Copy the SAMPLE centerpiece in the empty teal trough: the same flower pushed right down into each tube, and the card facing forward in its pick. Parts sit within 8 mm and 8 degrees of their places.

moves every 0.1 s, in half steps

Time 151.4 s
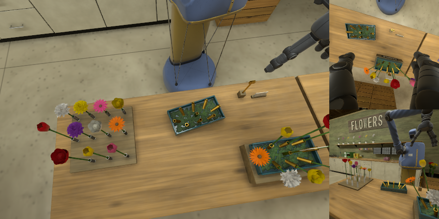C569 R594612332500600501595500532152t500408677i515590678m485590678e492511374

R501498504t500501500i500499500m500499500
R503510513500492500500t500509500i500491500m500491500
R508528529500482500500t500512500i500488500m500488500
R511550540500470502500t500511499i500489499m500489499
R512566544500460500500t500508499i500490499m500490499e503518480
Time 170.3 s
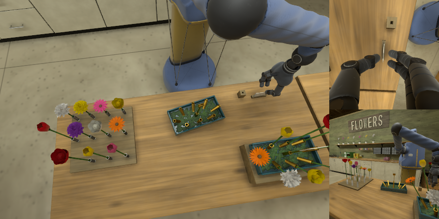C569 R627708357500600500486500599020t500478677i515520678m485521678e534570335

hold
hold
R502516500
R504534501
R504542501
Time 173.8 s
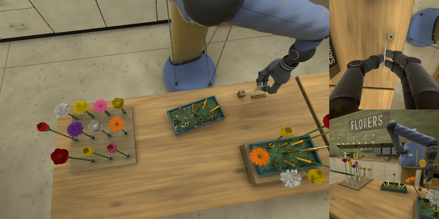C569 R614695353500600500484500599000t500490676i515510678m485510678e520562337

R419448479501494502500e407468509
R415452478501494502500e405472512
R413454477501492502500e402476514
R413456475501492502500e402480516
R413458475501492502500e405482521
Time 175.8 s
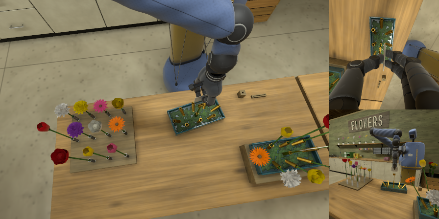C569 R535671329499600504468496595000t500490676i515510678m485510678e437555361

hold
R503506497
R504512491
R506514491501502502500
R506510493
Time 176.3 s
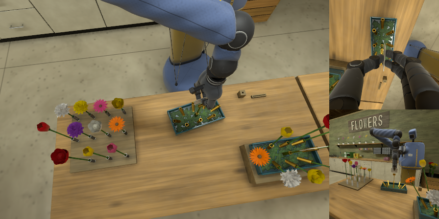C569 R535673327498600504469495595000t500490676i515510678m485510678e439556359

R503506495
R500504498
R502506500
R501508502
R501508502
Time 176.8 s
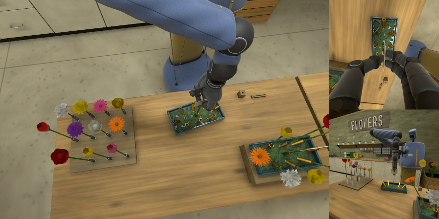C569 R536676326498600504469495595000t500490676i515510678m485510678e440557358

R501508502
R501506502
hold
hold
hold
R501500502
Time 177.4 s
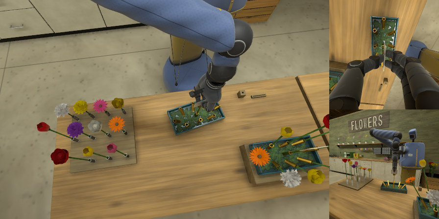C569 R536678326498600504469495595000t500490676i515510678m485510678e440558357

R501504502
R501506502
R501504502t500506497i500495498m500494498
Rt500502499i500498499m500498499
Rt500499500i500501500m500501500
Rt500498500i500502500m500502500
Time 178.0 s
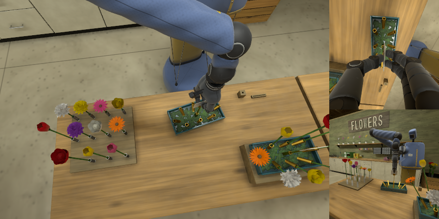C569 R536679326498600504469495595000t500488676i515511678m485511678e441559356

Rt500497500i500503500m500503500
Rt500496500i500504500m500504500
Rt500493500i500507500m500507500
Rt500494500
hold
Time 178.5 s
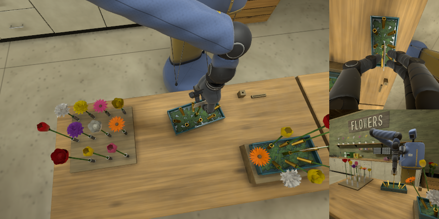C569 R536679326498600504469495595015t500481676i515518678m485518678e441559357

Rt500498500
hold
hold
R501494504e500496500
R501488504e500490500
R501480502e498486500
